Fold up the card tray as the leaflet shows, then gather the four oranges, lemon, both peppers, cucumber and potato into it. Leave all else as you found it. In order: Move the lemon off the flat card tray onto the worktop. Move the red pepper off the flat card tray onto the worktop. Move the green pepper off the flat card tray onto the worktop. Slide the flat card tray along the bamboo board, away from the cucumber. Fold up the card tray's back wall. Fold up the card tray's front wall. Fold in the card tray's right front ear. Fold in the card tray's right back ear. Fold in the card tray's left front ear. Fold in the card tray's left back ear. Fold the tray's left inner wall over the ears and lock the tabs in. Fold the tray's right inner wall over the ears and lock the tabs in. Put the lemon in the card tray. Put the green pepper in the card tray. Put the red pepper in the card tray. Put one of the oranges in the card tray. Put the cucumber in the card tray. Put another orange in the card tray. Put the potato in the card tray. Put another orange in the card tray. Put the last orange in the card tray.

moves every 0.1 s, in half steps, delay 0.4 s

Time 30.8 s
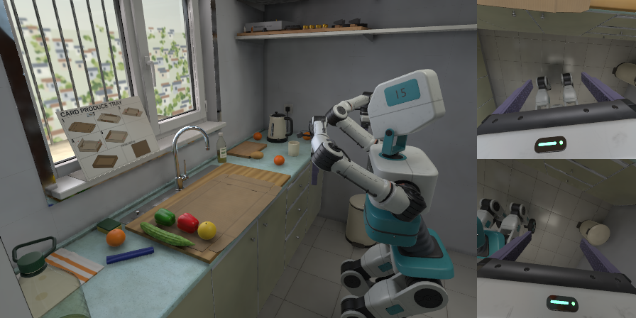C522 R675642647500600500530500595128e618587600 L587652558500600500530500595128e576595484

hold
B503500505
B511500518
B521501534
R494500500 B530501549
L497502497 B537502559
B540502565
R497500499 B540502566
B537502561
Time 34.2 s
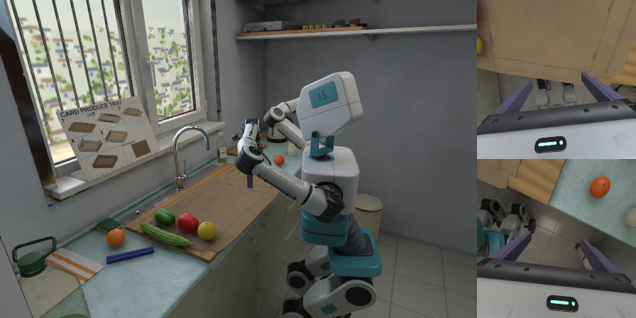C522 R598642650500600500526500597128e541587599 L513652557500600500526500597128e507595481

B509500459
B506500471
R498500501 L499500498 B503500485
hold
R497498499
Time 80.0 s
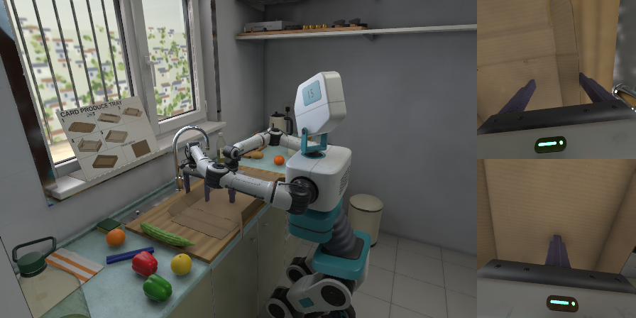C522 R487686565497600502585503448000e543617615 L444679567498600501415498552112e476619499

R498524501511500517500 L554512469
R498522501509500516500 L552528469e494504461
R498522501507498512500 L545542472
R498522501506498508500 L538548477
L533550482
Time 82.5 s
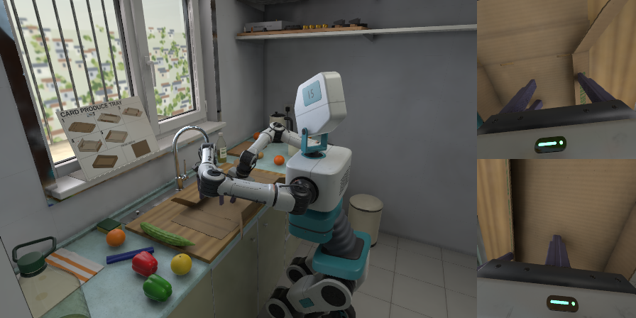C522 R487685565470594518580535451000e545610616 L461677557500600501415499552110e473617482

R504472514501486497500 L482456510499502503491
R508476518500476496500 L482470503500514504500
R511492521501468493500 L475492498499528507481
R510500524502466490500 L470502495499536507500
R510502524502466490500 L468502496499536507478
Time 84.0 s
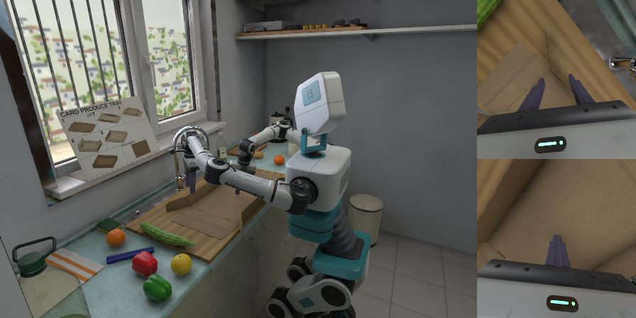C522 R493681580479598504597520514000e556612632 L435665561489599501462495592053e476612495

R514502527503466492500 L469500498499534507500
R514502527502466490500 L471500497499536507491
R514500527502466490500 L471500497499536507500
R514500527503466492500 L471500497499536507490
R512502528503464492500 L473502498499534507500
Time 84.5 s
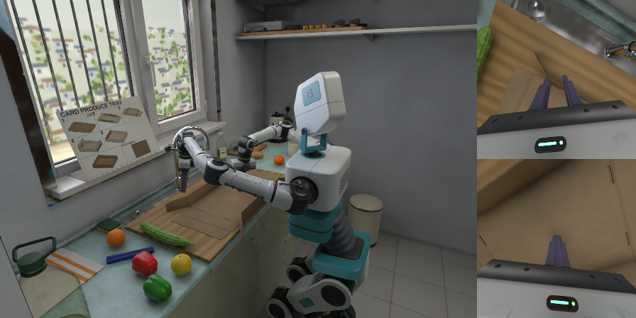C522 R496681587486599500588512546000e561614637 L427665561484599504495495600033e476613495

R512502528502464490500 L476504499499534507493
R511504526502466490500 L478508499499536507500
R512508523501468493500 L480514500499534507495
R508520518502478495500 L478532499498526505500e497514493
R505530513501488497500 L476548499499518503500e497520497
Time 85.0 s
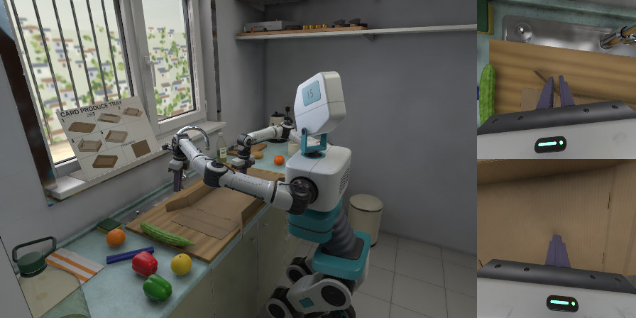C522 R500681594494600499568504573000e563616640 L419665560480598509529497596004e475614494

R502530506 L484560498e494526496
R501522502 L495558498501502502500e491526489
L500536500
L498514501500500500500
hold
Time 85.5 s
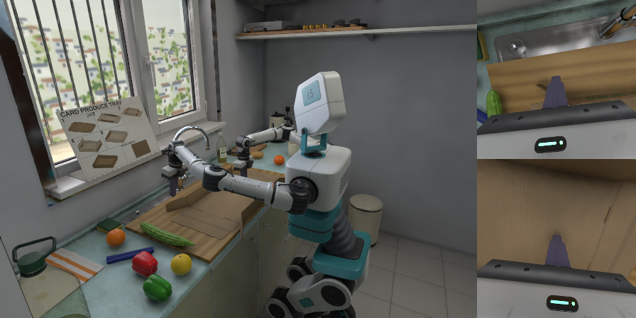C522 R502686599500600499552501586000e564619641 L413673560479597513552500586000e474618493

hold
L505500476
L510500452
L512500441
L516502441
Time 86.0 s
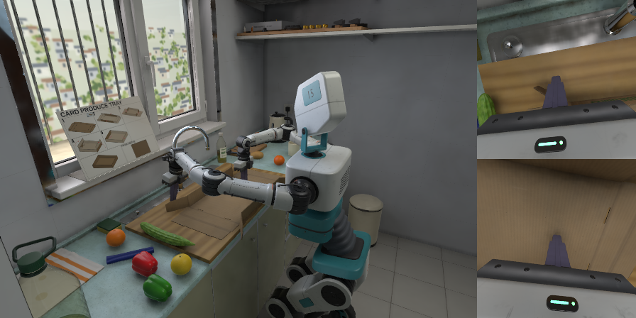C522 R502686599499600500551501586000e565619642 L413679559478597513552500585000e473622491

L536502437
L555502435e509494409
L561502459
L561502485
L559502497
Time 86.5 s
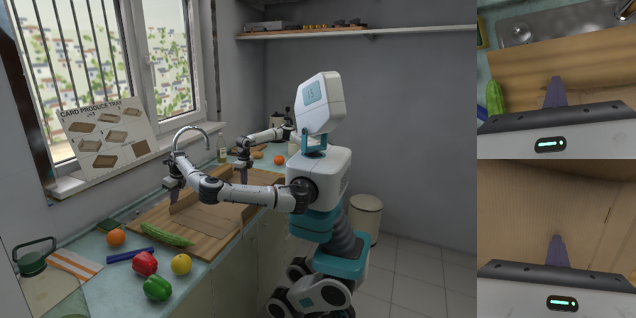C522 R502686599499600499551501586000e564619642 L417679546477596514552500585000e472622476

L559502501
L556502515
L551502533
L548502543
L545502546e495488535
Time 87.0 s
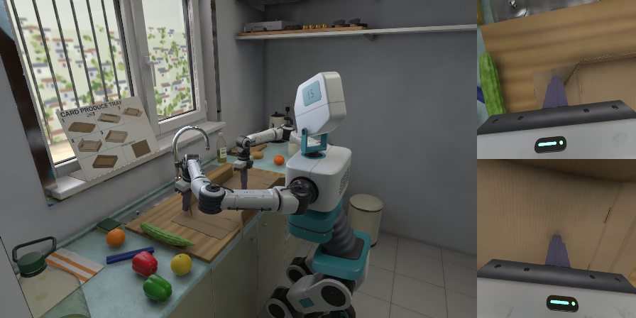C522 R502686599499600500551501586000e564619642 L434679538477596514552500585000e474621459

L538502560e494486552
L526502578e494490568
L507502579
L492502568
L484500550
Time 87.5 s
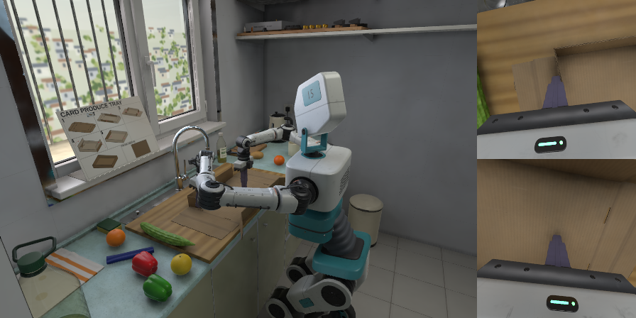C522 R502686599499600500551501586000e564619642 L448679548478597513552500586000e473620464

L485500532
L494502507
L506500482
L511496454
L509488433
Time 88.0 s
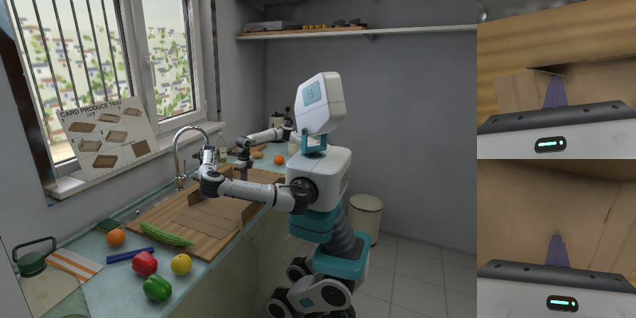C522 R502686599499600500551501586000e564619642 L448679565478597513552500585000e473618482

L492480425
L481470430e509490433
L495446448498500496500e511474459
L524430464495500493500
L556450457492500491500
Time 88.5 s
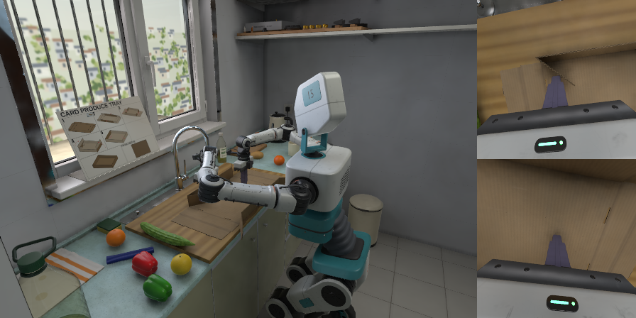C522 R502686599499600500551501586000e565619642 L450677555478596514552500585000e473618473

L579482441489500485500
L589498432490500482500
L591502433489500483500e514498455
L592504431489500483500e516496456
L592502431489498483500e516500456
